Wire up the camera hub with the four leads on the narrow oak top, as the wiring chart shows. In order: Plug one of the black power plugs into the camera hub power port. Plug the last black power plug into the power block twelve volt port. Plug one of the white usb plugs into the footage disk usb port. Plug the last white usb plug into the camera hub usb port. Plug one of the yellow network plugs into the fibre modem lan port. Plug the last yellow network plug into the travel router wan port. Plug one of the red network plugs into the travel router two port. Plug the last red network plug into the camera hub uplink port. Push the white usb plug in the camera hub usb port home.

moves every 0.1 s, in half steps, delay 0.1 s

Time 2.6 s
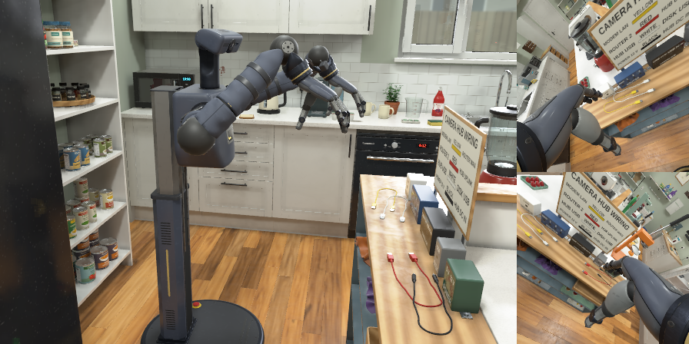C517 R546560545500600500599500488096t515488623i521606624m504606625r487607622l472604602e465562522 L581569648500600500401500512096t515512623i521394624m504394625r487393622l472396602e548543728

hold
Rm500498500
Ri498500500m500481499r500489501l500498501
Ri496500500m500456485r500458494l502476507
Ri495500500m502445462r502437467l506446496
Rm502459456r503449447l507439468
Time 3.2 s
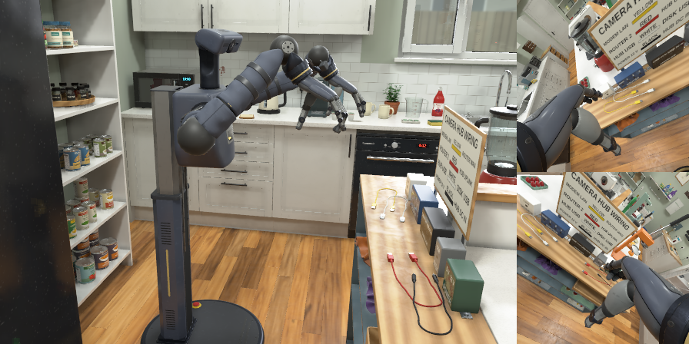C517 R546560545500600500599500488080t515488623i517606624m504561609r488562613l474577609e465563522 L581569648500600500401500512096t515512623i521394624m504394625r487393622l472396602e548543728

Ri498500500m502483469r502477457l505462455
Rl501489465
Rm500499494r500500496l500500486
Rt500501500i500499500m500500496r500501495l500501494
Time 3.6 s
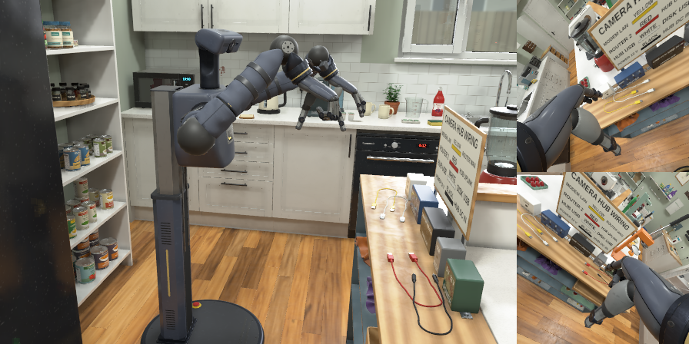C517 R546560545500600500599500488072t515488623i515605624m506544578r490539571l478538563e465563522 L581569648500600500401500512096t515512623i521394624m504394625r487393622l472396602e548543728

R508510497502500500500t500509501i500491501m500500497
R519528491504500500500t500513501i500489501
R535550484506500500500t500514499i500485495 L500500500
R551568479510500497500t500512493i500486489
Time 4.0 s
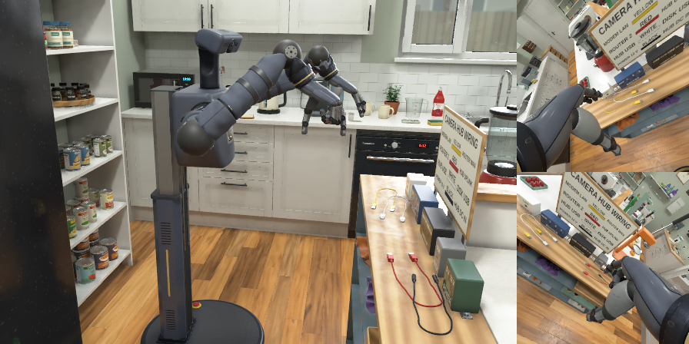C517 R551567543500600504599500488048t515503623i516589622m506544575r490540566l478539560e465564522 L581569648500600500401500512096t515512623i521394624m504394625r487393622l472396602e548543728

R559578476512500497500t500513486i500486483
R558582474512500497500t501511485i501489488
R558584474512502497500t501512489i501490494
R557584476512502497500t501512495i501490499
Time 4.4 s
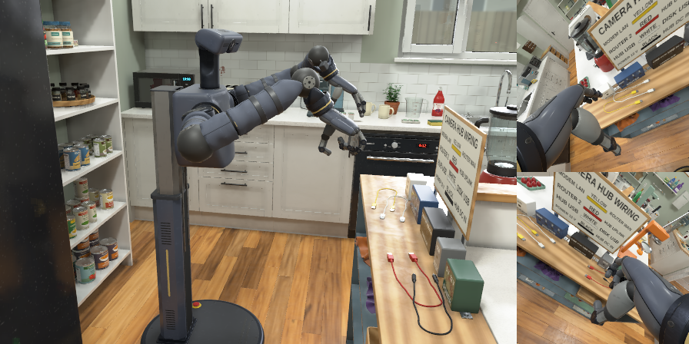C517 R564585537501599513599501487025t516518608i516573608m506544575r490540566l478539560e466568522 L581569647500600500401500512096t515512623i521394624m504394625r487393622l472396602e548543728

R557586476512500497500i501495500
R557586476512500497500t501509499i501495500
R557586476512500497500t500500499i501497499m500500499l501500499
R555586478512500497500t500506497i502488495m500500497r500500498l501500498e533512508
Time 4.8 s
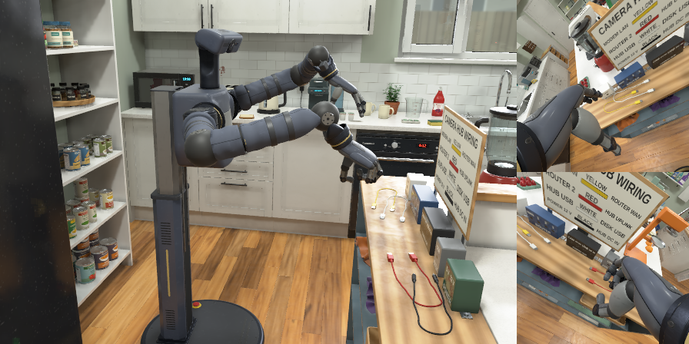C517 R576604533502598522599501488014t517526606i518567607m506544574r490540566l479539560e471571522 L581569647500600500401500512096t515512623i521394624m504394625r487393622l472396602e548543728

R555588478512502497500t500499500i500498500m500499500r501500500l501500500e536514506
R553590478512502495500t500502500m500500501r500500501e543520509
R551590479512500495500t501502500i500499501m500500501r500500501l500500501e547524511
R549590479510500497500t501511496i502489495m500500497r500500497l500500498e553530517
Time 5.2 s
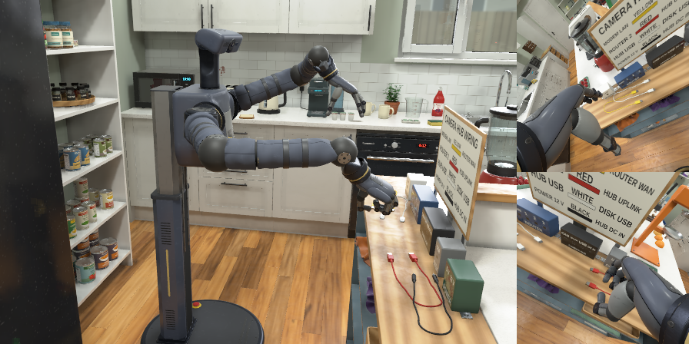C517 R587623528504595531599500488008t517530605i518563607m506543574r490540566l479539560e481575524 L581569648500600500401500512096t515512623i521394624m504394625r487393622l472396602e548543728

R549590481510502497500t500500501i499501500m500500501r500500499l499500500
R545592483510502497500i499505502m500500501l500500501
R535580486508500497500r500500502l500500501
R523560490
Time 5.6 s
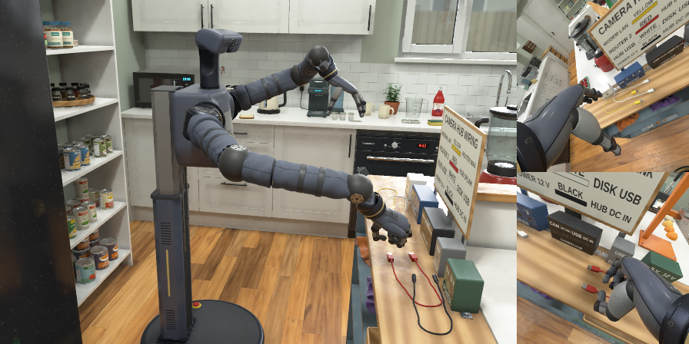C517 R595639525504593537599500487009t517530606i518564608m506543574r490540566l478539560e493584530 L581569647500600500401500512096t515512623i521394624m504394625r487393622l472396602e548543728

R514536495
R506514500500502498500
hold
R498498500500500500500
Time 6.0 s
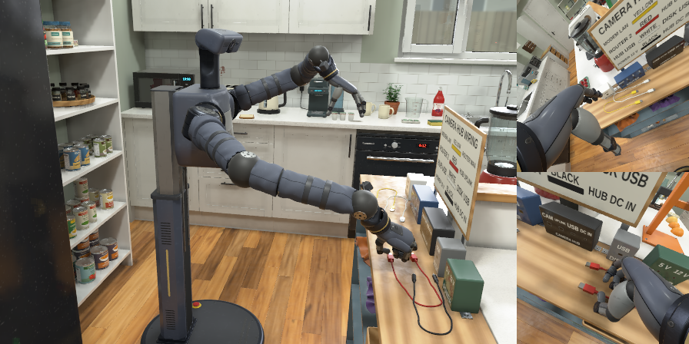C517 R597644525505593537599499487010t517529607i518565608m506543574r490540566l478539560e496587531 L581569648500600500401500512096t515512623i521394624m504394625r487393622l472396602e548543728

R500498500
hold
hold
hold
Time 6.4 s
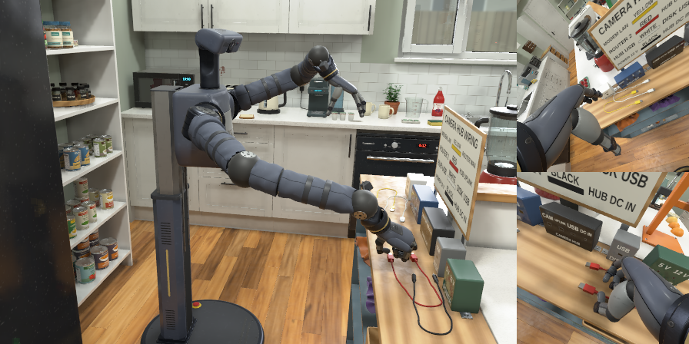C517 R597644525505593537599500487010t517529607i518565608m506543574r490540566l478539560e496586532 L581569647500600500401500512096t515512623i521394624m504394625r487393622l472396602e548543728

R501510512
R501520522
R502528524
R501530520500502500500
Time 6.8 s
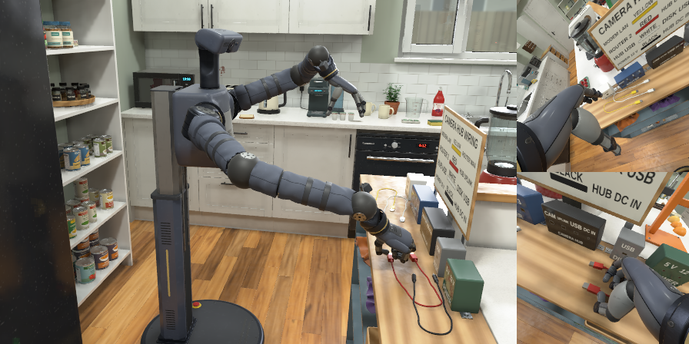C517 R597648529505593537599500487010t517529607i518565608m506543574r490540566l478539560e495588532 L581569648500600500401500512096t515512623i521394624m504394625r487393622l472396602e548543728

R501530514
R501524508
hold
R498504500
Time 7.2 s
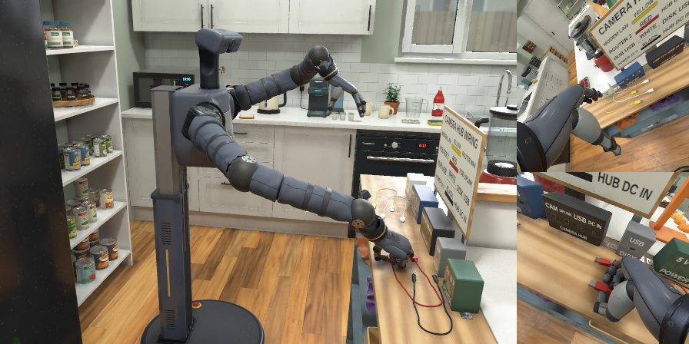C517 R597652530505593537599500486010t517530606i518565608m506543574r490540566l478539560e496590532 L581569648500600500401500512096t515512623i521394624m504394625r487393622l472396602e548543728

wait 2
R500502500t500504500i500496500
R500500500i500495500
Rt500504500i500495500
Ri501495500
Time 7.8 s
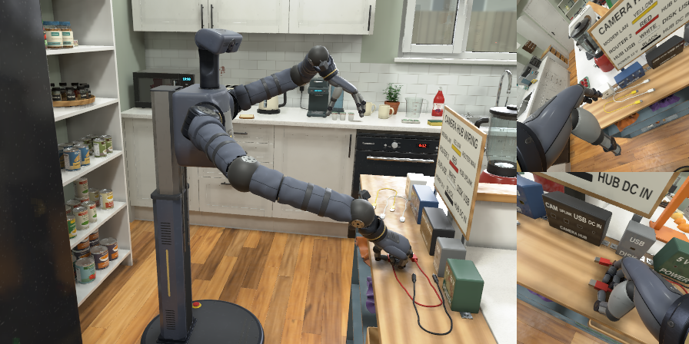C517 R597652530505593537599500486005t517532606i518561608m506543574r490540566l478539560e496590532 L581569648500600500401500512096t515512623i521394624m504394625r487393622l472396602e548543728

Rt500498500i500499499
Rt501508496i502491495m500500499r500500498l500500499
Rt502518489i503483488m500500497r500500497l501500497
Rt503519489i504482488
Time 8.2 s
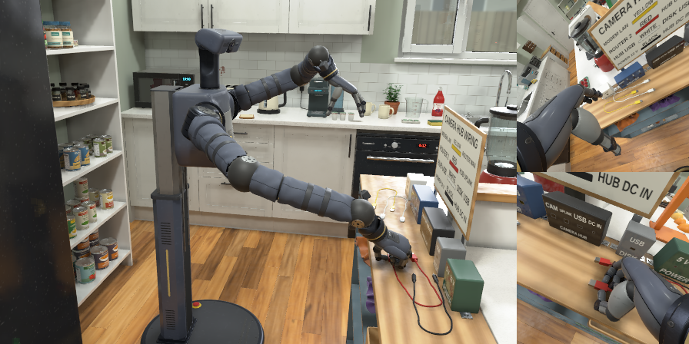C517 R597652530505593537599500486003t518533606i519559607m506543573r490540565l478539559e496590532 L581569648500600500401500512096t515512623i521394624m504394625r487393622l472396602e548543728

Rt501515492i502484491m500500497r500500497l501501497
Rt501511495i501488494m500500497r500500497l501501497
Rm500500497r500500497
Rt501511494i501488493m500500497r500500497l500500498
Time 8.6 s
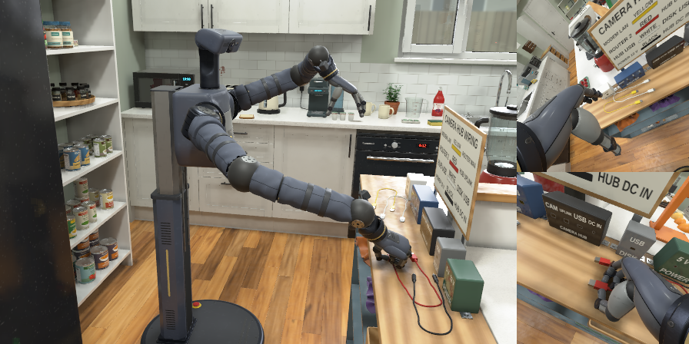C517 R597652530505593537599500486002t518534606i519559608m506543569r490540561l479540555e496590532 L581569648500600500401500512096t515512623i521394624m504394625r487393622l472396602e548543728

R500496502
R500482506502504500500m500500497r500501497l500500498e495480492
R503466512500510500500e489468487
R505464518500522500500m500500497l500501498e483466485
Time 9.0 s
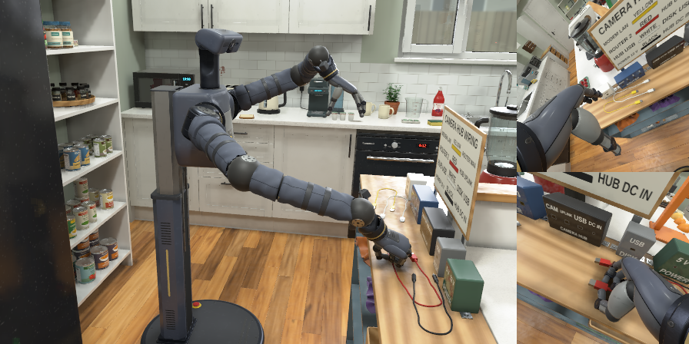C517 R597650531506593537599500484003t518534606i518559608m506543566r491540558l479540553e494586531 L581569647500600500401500512096t515512623i521394624m504394625r487393622l472396602e548543728

R508470524500532500500m500501498r499501499e483468487
R508476528500538500500e489468491
R508482532500540500500t502514492i503485491m500501499r499501499l500501499
R510484533502540500500t502517490i504483489r500501499
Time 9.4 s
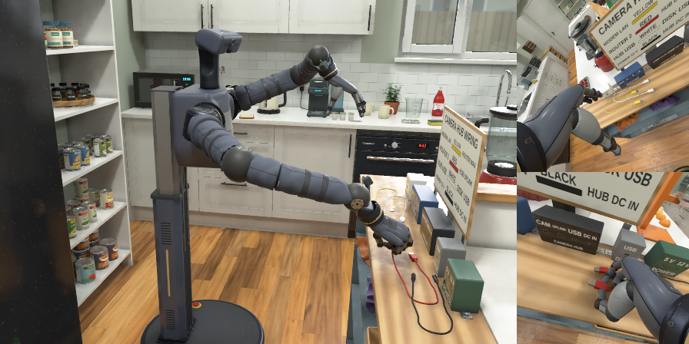C517 R600644537516593534591500458003t518534606i518559608m506544563r490542557l478541551e492579529 L581568647500600500401500512096t515512623i521394624m504394625r487393622l472396602e548543728

R510488531502538500500t502519488i504481487
R510488531500538500500t502522486i505479485r500501499
R510490533500540500500t502524484i505477483
R512492533500540500500t502523485i505478484
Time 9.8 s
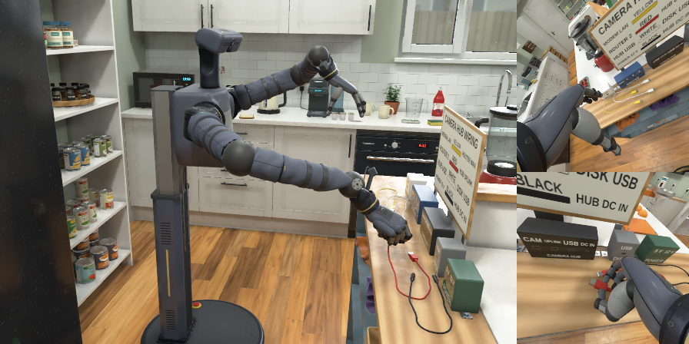C517 R602641542524593529578500437003t519534606i518559608m506545563r490542556l478542551e494578530 L581569647500600500401500512096t515512623i521394624m504394625r487393622l472396602e548543728

R512494533500540500500t502519488i504481487m500501499
R512494535500540500500t501515491i503484490m500501498r500501499
R510496533500540500500t501512493i503486492e542498523
R510498535500540500500m501500500
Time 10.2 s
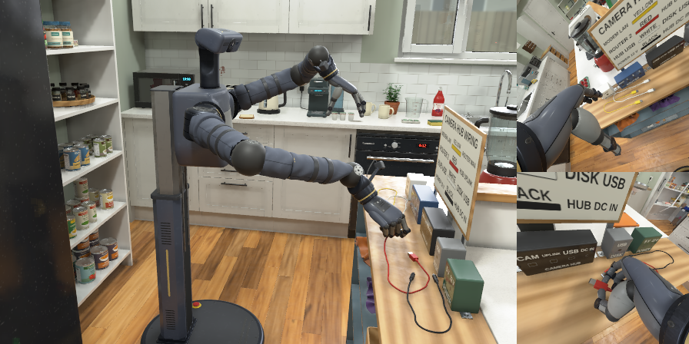C517 R605640550532592520553500415004t518534606i518559608m506546561r490543555l478542551e502578534 L581569647500600500401500512096t515512623i521394624m504394625r487393622l472396602e548543728

R512498535500538500500t501511494i503488493m500500501
R512502535500538502500t501513493i503487492
R510502533500540502500t501511494i502488493
R510504535500540500500t501512493i500487492r500500501
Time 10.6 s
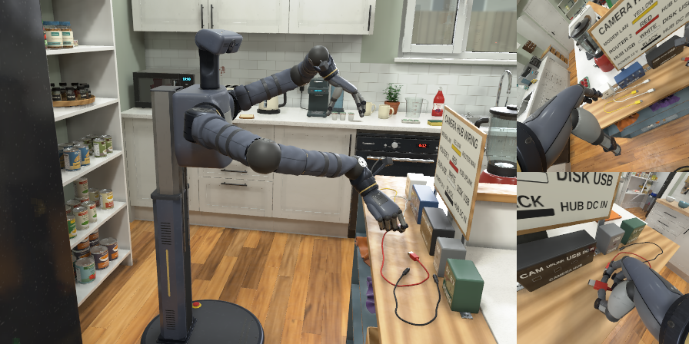C517 R607640556536593512530500405003t518534606i522559608m506546562r490543555l478542551e512580541 L581569647500600500401500512096t515512623i521394624m504394625r487393622l472396602e548543728

R512504535500538500500t501512494
R512506535500538500500t501511494i498488493
R510508533500538500500e552504559
R510510533498538502500t503512493i493489493e550506565
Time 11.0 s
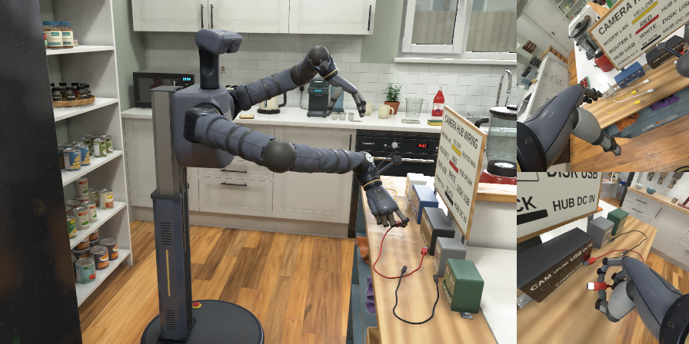C517 R609641563538592501501501400003t517534606i527558608m506546562r490543556l478542551e522582553 L581569648500600500401500512096t515512623i521394624m504394625r487393622l472396602e548543728

R512510533500538500500
R510514533500540500500
R510516531500540500500
R512520531500538500500
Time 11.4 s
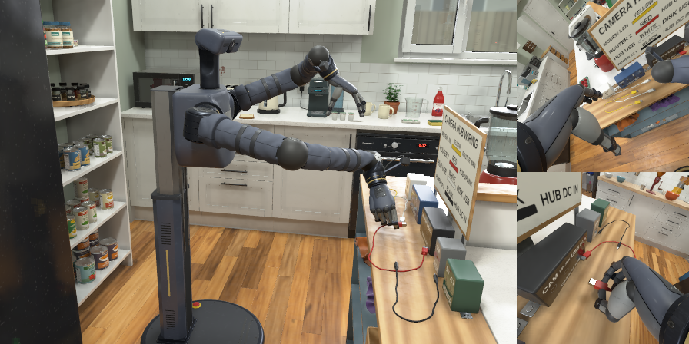C517 R612644570536593490472500404004t518534606i518559609m506546562r490543556l478542551e531585568 L581569648500600500401500512096t515512623i521394624m504394625r487393622l472396602e548543728

R510526527500534500500
R507532522498522500500
R505536516
R503524508500502500500
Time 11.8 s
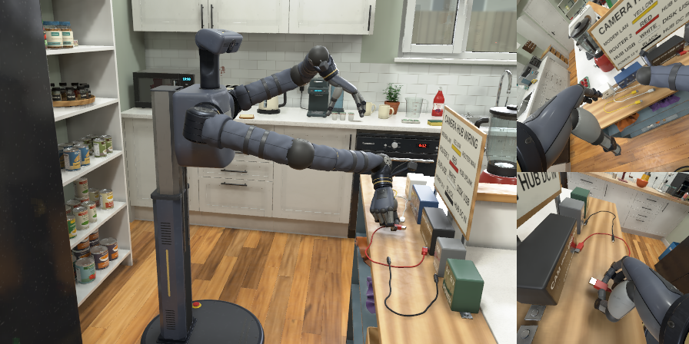C517 R614650575533593482453500412004t518534606i518559609m506546562r490543556l478542551e536590582 L581569648500600500401500512096t515512623i521394624m504394625r487393622l472396602e548543728

hold
hold
hold
hold
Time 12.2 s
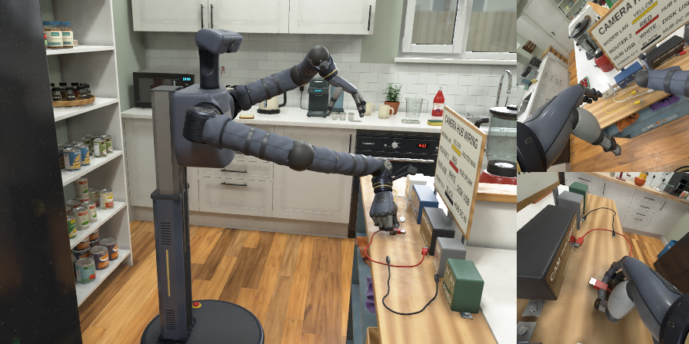C517 R614652575533593482453500412004t518534606i518559608m506546562r490543556l478542551e536591583 L581569647500600500401500512096t515512623i521394624m504394625r487393622l472396602e548543728

hold
Rt501508496i501492495
Rt500502499i500498499
Rt500499500i500501500
